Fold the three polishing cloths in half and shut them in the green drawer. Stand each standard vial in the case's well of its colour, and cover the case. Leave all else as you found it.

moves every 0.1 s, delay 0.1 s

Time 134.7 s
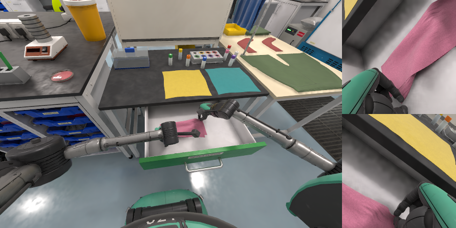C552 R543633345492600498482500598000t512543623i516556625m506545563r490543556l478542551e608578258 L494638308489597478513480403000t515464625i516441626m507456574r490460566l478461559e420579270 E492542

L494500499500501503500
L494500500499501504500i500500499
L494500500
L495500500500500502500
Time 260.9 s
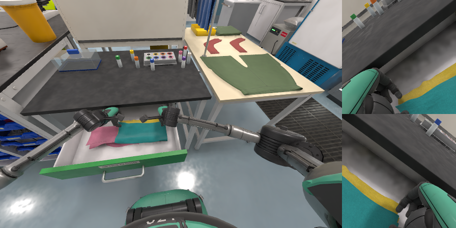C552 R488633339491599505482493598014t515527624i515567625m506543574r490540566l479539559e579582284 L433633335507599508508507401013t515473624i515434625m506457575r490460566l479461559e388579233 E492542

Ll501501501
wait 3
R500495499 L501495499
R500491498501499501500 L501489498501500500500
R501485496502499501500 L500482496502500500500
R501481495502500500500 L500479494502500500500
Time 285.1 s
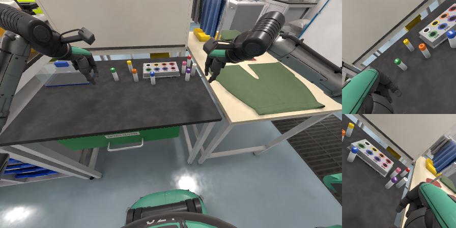C552 R537568350498599513481486597014t515527624i515567625m506543574r490540566l479539559e611550277 L424572346500600500514500401018t515476624i515429626m506456574r490460566l479461560e396571260 E492542

B539500500
B538500499
B535500499
B532499500
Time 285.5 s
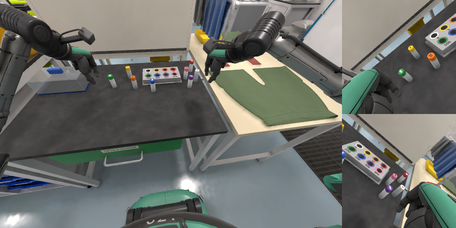C552 R538568350498599513481486597014t515527624i515567625m506543574r490540566l479539559e612550277 L424572346500600500514500401018t515476624i515429626m506456574r490460566l479461560e396571260 E492542

B528500500
B524500499
B520500499
B515500500
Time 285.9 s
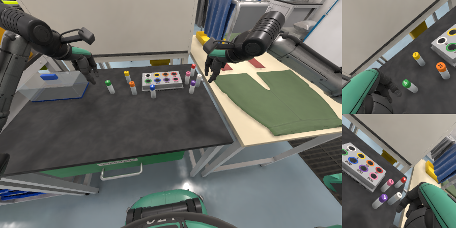C552 R537568350498599513481487597014t515527624i515567625m506543574r490540566l479539559e612550276 L424572346500600500514500401018t515476624i515429626m506456574r490460566l479461560e396571259 E492542

B511500500
B506500500
hold
hold
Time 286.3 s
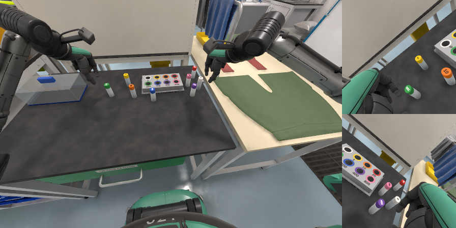C552 R537568350498599513481487597014t515527624i515567625m506543574r490540566l479539559e612550275 L424572346500600500514500401018t515476624i515429626m506456574r490460566l479461560e396571258 E492542

hold
hold
hold
hold
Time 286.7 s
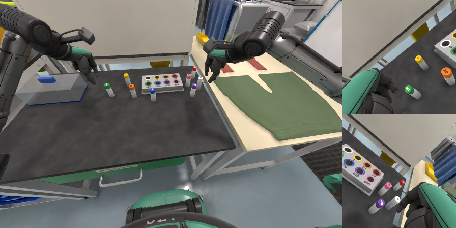C552 R537568350498599514481486597014t515527624i515567625m506543574r490540566l479539559e612550275 L424572346500600500514500401018t515476624i515429626m506456574r490460566l479461560e396571258 E492542

Lt500504500i500495501m500500504
Lt500515502i502484502m499496522
Lt500527501i505474501m497474544
Lt500531498i507474498m498446545
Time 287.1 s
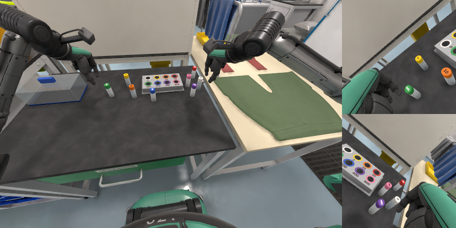C552 R537568350498599514481486597014t515527624i515567625m506543574r490540566l479539559e612550275 L424572346500600500514500401041t515489626i517414628m505452598r490460566l479461560e396571258 E492542

Lt500523497i506480497m499447528
Li504490497m503462508
Lm503483500
hold
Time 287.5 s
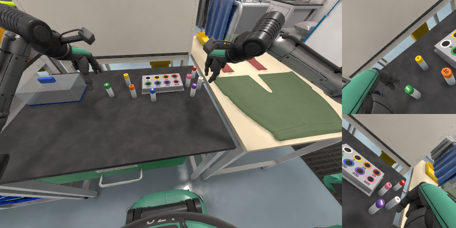C552 R537568350498599514481486597014t515527624i515567625m506543574r490540566l479539559e612550275 L424572346500600500514500401096t515512623i523394624m506397626r490460566l479461560e396571258 E492542

Li501500500
Ri500501501m500500501 Lm500499500
Rt500493502i500510502m499501510
Rt500479502i501523502m498510530
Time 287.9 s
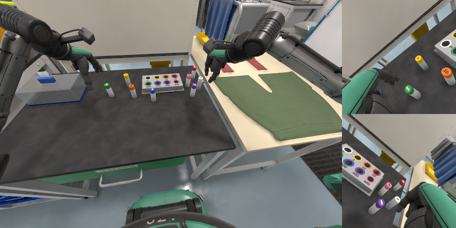C552 R537568350498599514481486597020t515523625i515573627m506543580r490540566l479539559e612550275 L424572346500600500514500401096t515512623i524394624m507394625r490460566l479461560e396571258 E492542

Rt500468500i504531499m498536546
Rt500469497i508528497m500558539
Ri506517497m502546521
Ri505508498m502528503
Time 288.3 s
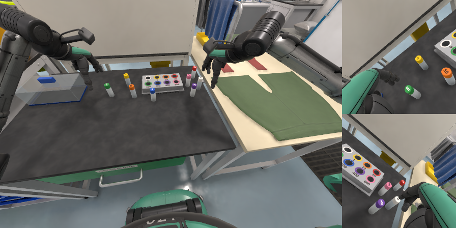C552 R537568350498599514481486597096t515490623i522605625m506597626r490540566l479539559e612550275 L424572346500600500514500401096t515512623i524394624m507394625r490460566l479461560e396571258 E492542

Rm501513499
Rm500508500
hold
Rt500508501i500497501m500495500 Lt500492502i500507502m500503500
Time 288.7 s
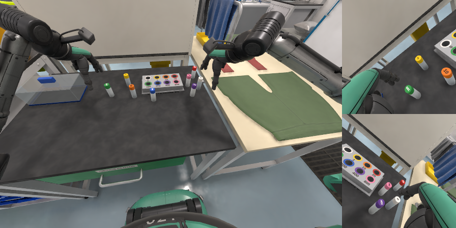C552 R537568350498599514481486597096t515488623i524606624m506606625r490540566l479539559e612550275 L424572346500600500514500401096t515512623i524394624m507394625r490460566l479461560e396571258 E492542

R499501501t500514501i500492501m500488500 L500501501t500487502i500512502m500508500
R498503503499500500500t500516501i500489501m500488500 L500502503t500484501i500515501m500511500
R497505505t500514500i500488500m500488500 L499504505t500488500m500512500
R496506507498501500500t500514500i500489500m500488500 L499505507t500491500i500508499m500512500
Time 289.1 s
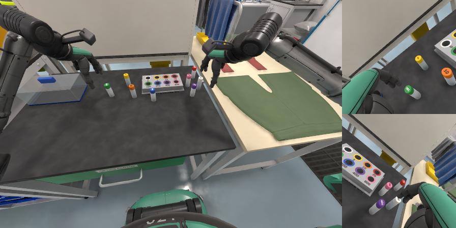C552 R537570351498599512482488597070t515507624i524592625m506591625r490540566l479539559e611551276 L424574348500600500514500401071t515495625i524410626m506407625r490460566l479461560e396571259 E492542

R496508509t500512500i500488500m500488500 L499506508t500489500i500510500m500512500
R495509509498501499500i500488500m500488500 L499507508t500493500i500511500m500512500
R495510509498501499500i500489500m500495500 L499507508i500505500m500511500
R495509509498501500500i500495500m500495500 L499507508t500497500i500505500m500505500
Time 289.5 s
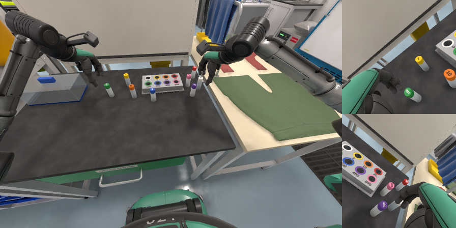C552 R535574355499600509483491598047t515516624i524578626m506579625r490540566l479539559e607553280 L424577351500600500514500401051t515487625i524420626m506421626r490460566l479461560e397571260 E492542

R495508510498501500500t500499500i500500499m500499500 L499507509m500504500
R495509510498501500500t501505500i500499500m500496500r500500498l500500499 L499507509t500497500
R495509509498501500500t501500500m500499500r500500499l500500501 L499507509t500499500
R495509509498500500500t500506499i500496500m500497499r500500499l500500499 L498508508t500494499i500504499m500504499r500500499l500500499
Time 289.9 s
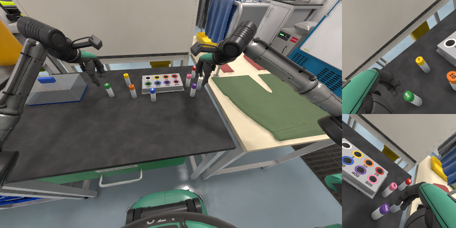C552 R533577359499600506484494599043t515519624i524577625m506576625r490540565l479539559e603555283 L423579355500600500514500401046t515485625i524423626m506423626r490460566l479461560e399572261 E492542

R495508509498501500500t500499500i500499500m501500500r500500501l500500501 L499507508t500499500i500501500m500501500r499500500l500501500
R495509510498501500500 L499507508t500499500r500500501l500500501
R495509510498501499500m500501500 L499507509i500498500m500498500r500500501l500500501
R495509509 L499507509
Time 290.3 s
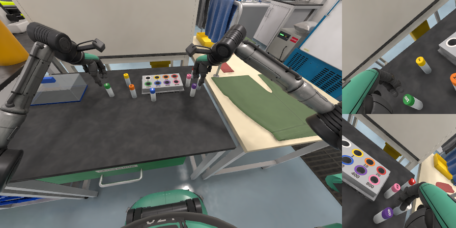C552 R531581363500600503485497599043t515518624i524576625m507576625r490540566l479539560e599557286 L423583358500600500514500401043t515483624i524424626m506424625r490460566l479461560e400572262 E492542

R495508508499501500500t500499500 L499506508
R497507508498501500500 L499505507500500500500
R497505506 L499504505
R498504504 L500503504
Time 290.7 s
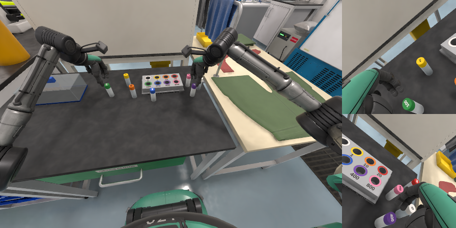C552 R529584366500600500486500599044t515518624i524576625m506576625r490540566l479539560e596558288 L422585361500600500514500401044t515483624i524424625m506423625r490460566l479461560e401572263 E492542

R499502502500500500500 L500502502
hold
hold
hold
hold
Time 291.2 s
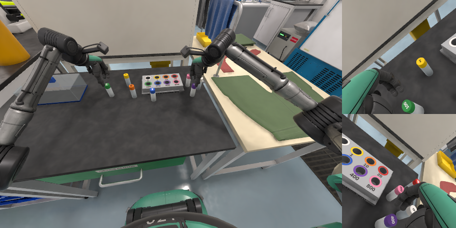C552 R529585367500600500486500599044t515518624i524576625m506576625r490540566l479539560e596558288 L422586362500600500514500401044t515483624i524424625m506423625r490460566l479461560e402572264 E492542

R500502500t500501500 L499502499t500498500
R501505499t500505500i500498500m500498500r500500499l500500499 L499505499t501494499i500502500m500502500r500500499l500500499
R501509499t500502500r499500500 L499508500t500497500
R501510499t500502500m500499500 L499509500t500497500
R501510500t500506499i500496499m500497499r500500499l501500499 L499511500t500493499i500503500m500503499r500500498l500500498
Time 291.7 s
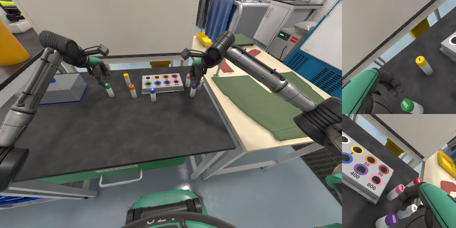C552 R529588366500600500486500599039t515520624i524574625m506575625r490540566l478539559e596559288 L422589362500600500514500401039t515479624i524425625m506425625r490460566l478461559e402573263 E492542

R501510500t500501500i500499500m500500501r501500500l501500500 L499511500t500499500i500501500m500501500r500500501l501500500
R501509500t500505500i500497500m500498500r500500499l500500499 L499509500t500502500r500500501
R501507500t500497501i500501501m500500501r500500501l500500501 L500506499m500500501
L500503499l500500501
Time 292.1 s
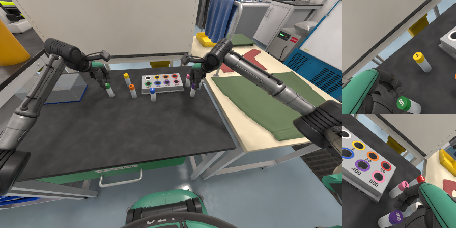C552 R529592366500600500486500599034t515524624i524572625m506573625r490540565l479539559e596561287 L421592362500600500514500401037t515478624i524427625m506426625r490460566l479461559e402574261 E492542

Ri500501500
hold
Rt500506500i500494500m500495500 Lt500496500i500504500m500505500
Ri500495500
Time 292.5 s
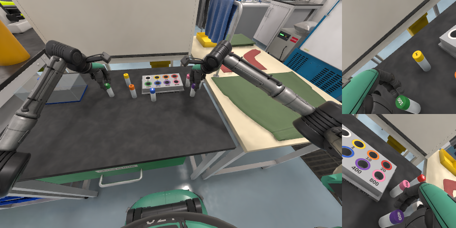C552 R529592367500600500486500599036t515522625i524572625m506573626r490540566l479539560e596561287 L421593362500600500514500401036t515479624i524427625m506428625r490460566l479461560e402575261 E492542

Rt500506500i500495500m500494500 Lt500496500i500504500m500505500
Rt500505500i500494500m500495500 Lt500496500i500504500m500505500
Rt500505500m500494500 Li500504500m500505500
Rt500505500i500494500m500494500 Lt500497500i500504500m500506500
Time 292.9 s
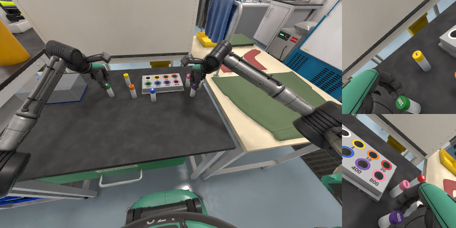C552 R529592367500600500486500599021t515529625i524564626m506566626r490540566l479539560e596561287 L421593362500600500514500401025t515474624i524433625m506434626r490460566l479461560e402575261 E492542

Rt500500499i500494500m500499500 Lt500496500i500504500m500506500
Rt500502499i500498499m500498499 Li500504500m500506500
Rt500508498i499498499m500496498r500500499l500500499 Lt500501500i500504500m500501499
Rt501514497i499497499m500494498r500500497l501500497 Li500505500m500500499
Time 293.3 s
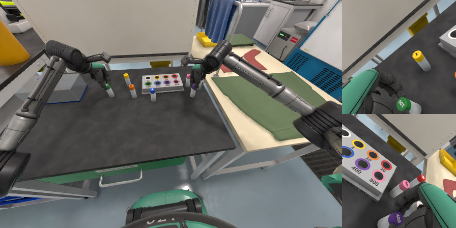C552 R529592367500600500486500599019t515530624i524562625m506564625r490540566l479539559e596561287 L421593362500600500514500401020t515473625i524438625m506438626r490460566l479461560e402575261 E492542

Rt501512497i499496499m500495498 Lt500497500i499500500m500503499
Rr500500497 Lt500491498i499501499m500505498r500500499l500500499
Ri499495498m500494498r500500497l501500497 Lt501487497i499502499m500506498r500500497l501500497
Lt500489497
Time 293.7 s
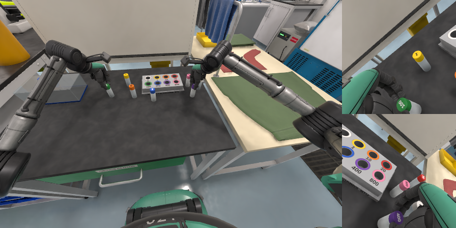C552 R529592367500600500486500599018t515531624i524562625m506564626r490540562l479539556e596561287 L421593362500600500514500401018t516471624i523437625m507439625r490460564l479461558e402575261 E492542

Rr500500497 Li500504499m499506498r500500497
Rr500500497l500500498 Lr500500497l501500497
Rt501511497l500500498 Lr500500497
Ri499495499r500501497
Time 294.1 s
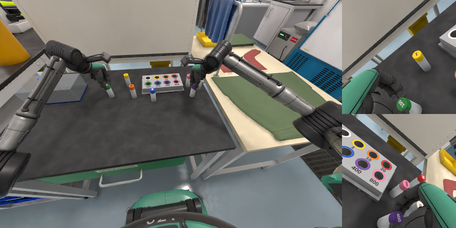C552 R529592367500600500486500599018t515531624i524563625m506564626r491540559l479539553e596561287 L421593362500600500514500401018t516471624i524437625m506439626r490460561l480461555e402575261 E492542

Rl500501498 Lt500490498i499505499m500507498r500500497l500500498
Ri499494498m499493497 Ll500500498
Rt501512497r499501499 Lm500507497r500499497
Rl500501499 L500497500t500488497l500499499
Rr499501499 L500491500l500499499
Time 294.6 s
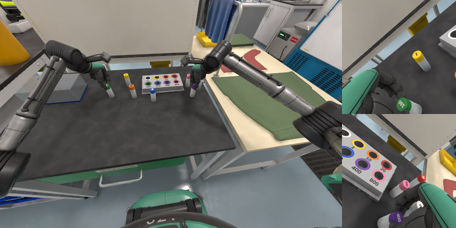C552 R529592367500600500486500599017t515531624i523562625m506564625r490541557l479540551e596561287 L421593362500600500514500401018t515472625i524438625m506440626r491460558l479461553e402575261 E492542

L500483500r499499499
L501475500m500507497r499499499l500499499
Rr500502499l500501500 L503469501
L507466502t500487496i499505498r500499499l500499499
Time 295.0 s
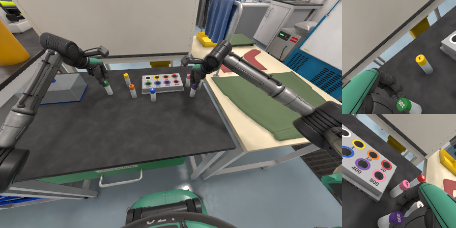C552 R529592367500600500486500599017t515531624i523562625m506563625r490542556l478541551e596561287 L422585362500600500514500401017t515472625i524438625m506440626r490459557l479460552e402571264 E492542

L513469503r500499499l500499499
L521476506
L528484509r500499499
L532490510
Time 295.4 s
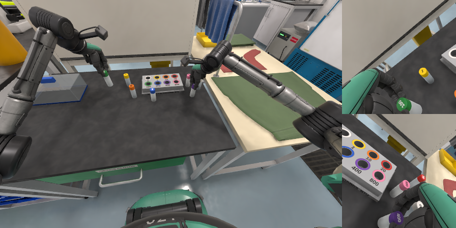C552 R529592367500600500486500599017t515531624i523562625m506563625r490543556l478542551e596561287 L430573365500600500514500401017t516471624i523438625m506440626r490458556l478458551e407566271 E492542

L534495510
L535497511
L535498511
L535499511
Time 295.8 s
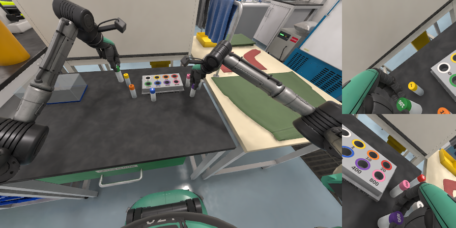C552 R529592367500600500486500599017t515531624i523562625m506563625r490543556l478542551e596561287 L444572369500600500514500401017t516471624i523438625m506440626r490457556l478458551e415564277 E492542

L535500511
L535500511
L535501510
Rt500513497 L535501510e522490510
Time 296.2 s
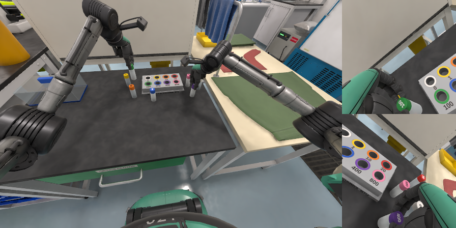C552 R529592367500600500486500599017t515531624i523562625m506563625r490543556l478542551e596561287 L459572374500600500514500401017t516471624i523438625m506440626r490457556l478458551e425561282 E492542

L530506509
L521514506
L512520503
Rt500513496 L506518502500500499500
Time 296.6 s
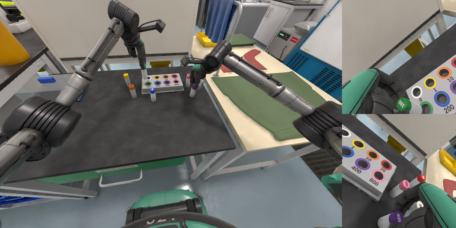C552 R529592367500600500486500599017t515531625i523562625m506564625r490543556l478542551e596561287 L468577377499600500514500401017t516471624i523438625m506440626r490457556l478458551e431561284 E492542

L502512501
hold
L500500499
L500499499
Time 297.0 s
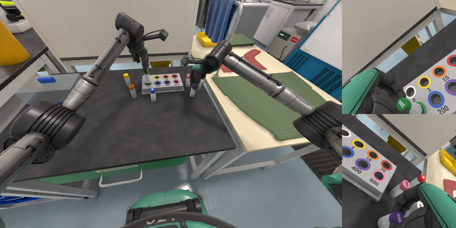C552 R529592367500600500486500599017t515531625i523562625m506564625r490543556l478542551e596561287 L469580377500600500514500401017t516471624i523438625m506440626r490457556l478458551e432562284 E492542

Lt499487497m499508497
hold
hold
L500501500
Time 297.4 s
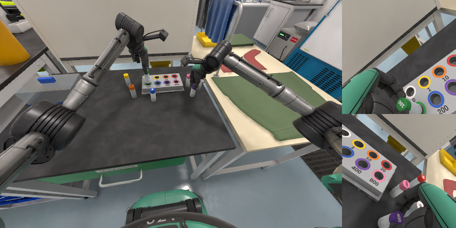C552 R529592367500600500486500599017t515531625i523562625m506564625r490543556l478542551e596561287 L469580377500600500514500401017t515471624i523438625m506440626r490457556l478458551e432562284 E492542

L500503501500500501500
L500505501499500502500
L500505501
L500505500
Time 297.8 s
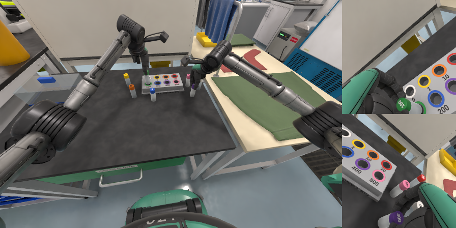C552 R529592367500600500486500599017t515531625i523562625m506564625r490543556l478542551e596561287 L469583378499600499514499401017t515471624i523438625m505440626r490457556l478458551e432562284 E492542

L500505499
L500505499
L500505500
L500505500
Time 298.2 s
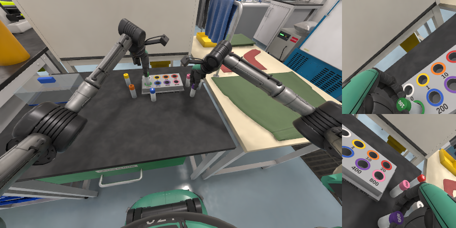C552 R529592367500600500486500599017t515531625i523562625m506564625r490543556l478542551e596561287 L469585378499600499514499401017t515471624i523438625m505440626r490457556l478458551e432563283 E492542

L500505500i500504499m500509496
L500505500
L500505500
L500506499
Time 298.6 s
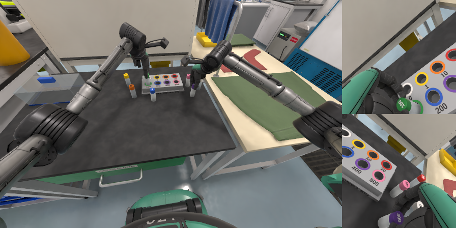C552 R529592367500600500486500599017t515531625i523562625m506564625r490543556l478542551e596561287 L469587378499600499514499401017t515471624i524438625m506440626r490457556l478458551e432564283 E492542

L500506499
L500505499
L500505500
L500505500
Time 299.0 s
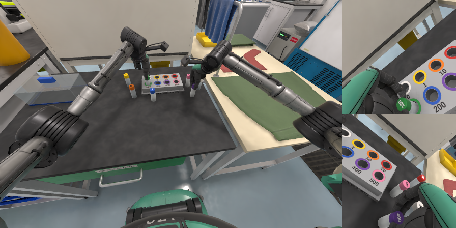C552 R529592367500600500486500599017t515531625i523562625m506564625r490543556l478542551e596561287 L469590378499600499514499401017t515471624i524438625m506440626r490457556l478458551e432565282 E492542

L500505500
Rt501514496 L500499500
hold
L500500500
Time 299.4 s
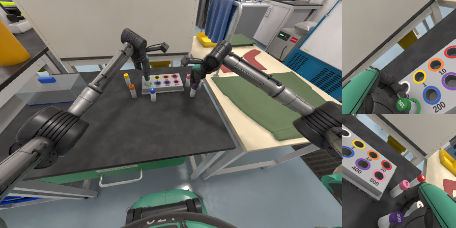C552 R529592367500600500486500599017t515531625i523562625m506564625r490543556l478542551e596561287 L469590378499600499514499401017t515471624i524438625m506440626r490457556l478458551e432565282 E492542

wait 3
Lt500491498i499503499m500506497
Lt500497499i500501499m500502499
Lt500501500i500499500m500499500
Lt500501500i500498500m500499500
Lt500502500i500498500m500498500
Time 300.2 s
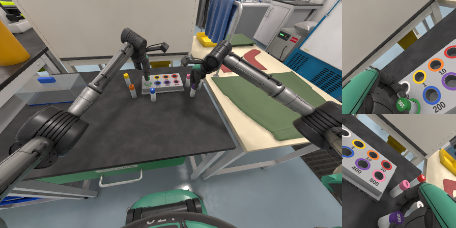C552 R529592367500600500486500599017t515531625i523562625m506564625r490543556l478542551e596561287 L469590378499600499514499401020t515473625i524437625m506439626r490457556l478458551e432566282 E492542

Lt500502500i500497500m500498500
Lt500506500i500494500m500491500r500501502l500501501
Li500492501m500490500r500501504l500501503
Lr500502507l501502506
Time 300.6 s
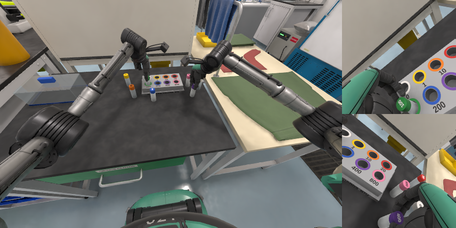C552 R529592367500600500486500599017t515531625i523562625m506564625r490543556l478542551e596561287 L469590378499600499514499401032t515478625i524431625m506431626r490458557l478459552e432566282 E492542

Li500497500
Ll500501502
Lr500500502l500500502
Lr500500502
Lt500499500r500500502
Lr500500502l500500502
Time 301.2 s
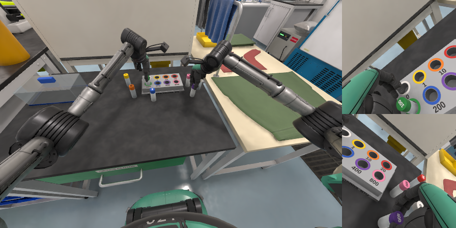C552 R529592367500600500486500599017t515531625i523562625m506564625r490543556l478542551e596561287 L469590378499600499514499401036t515479625i524428625m506428626r490460565l478461558e432566282 E492542

hold
R500498500 L500498499
R500494500 L500495499r500500501l501500501
R500488500 L500491500
R499482500 L500486500
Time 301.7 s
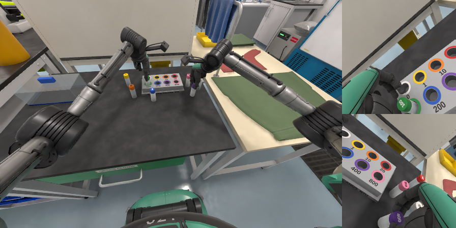C552 R529589367500600500486500599017t515531625i523562625m506564625r490543556l478542551e596560287 L469587378499600499514499401036t515478625i524428625m506428626r490460566l479461560e432565283 E492542

R499477500500499500500 L499483500500501500500
R497473501500498500500 L494482501500504500500
R494470502500497500500 L488484502500506500500t500503500i500497500m501497500
R490472504500497499500 L484489503500507499500t500504500i500496500m501496500
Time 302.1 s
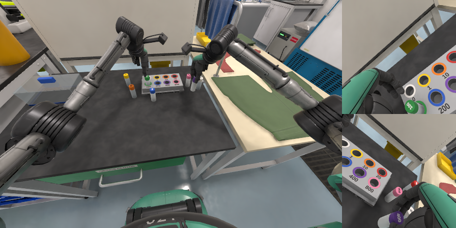C552 R528579367500600500484500599017t515531625i523562625m506564625r490543556l478542551e594557290 L466581378498600499509499400036t515479625i524428625m506427626r490460566l479461560e431562284 E492542

R486476506500496499500 L484494504500508499500
R480483508500493500500 L484497504500508500500
R476490510501491500500 L484498504501508500500
R473495512501491499500 L484498504501508500500
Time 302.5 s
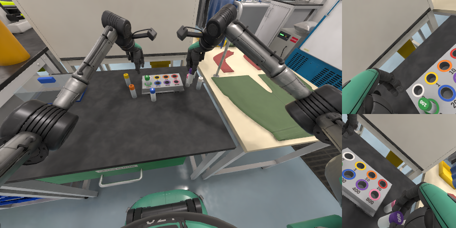C552 R519572371501600501473499596017t515531625i523562625m506564625r490543556l478542551e588554295 L459579380499600500496500400043t515482625i524424625m507424626r490460566l479461560e427561283 E492542

R472496512501492499500 L483499504500508500500
R472498512500493499500 L481499504500508499500
R472499512501493500500 L480500504500508499500
R472500512501493500500 L478502505500508500500
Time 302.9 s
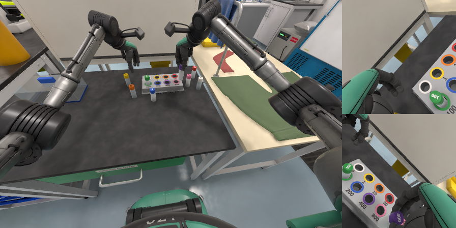C552 R509571375502600501464500593017t515531625i523562625m506564625r490543556l478542551e577553300 L452579382500600500486500401043t515482625i524424625m507424626r490460566l479461560e424560282 E492542

R472500511501494500500e477493509 L478502505500508500500
R472502511501494500500 L479504505501508500500
R475504511501494500500 L480506504501507500500
R482512508500495500500 L483509503500505500500
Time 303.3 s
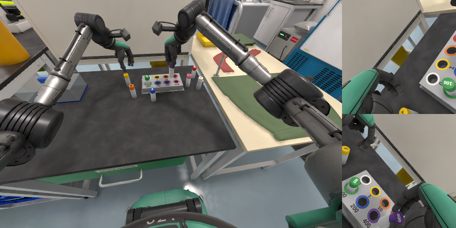C552 R496572381503600502455500589017t515531625i523562625m506564625r490543556l478542551e567550303 L442581384500600500474500403043t515482625i524424625m507424626r490460566l479461560e421558282 E492542

R489517504 L488511503500504500500
R495518502501499500500 L493510502
R497512501 L496508501500501500500
R499506500
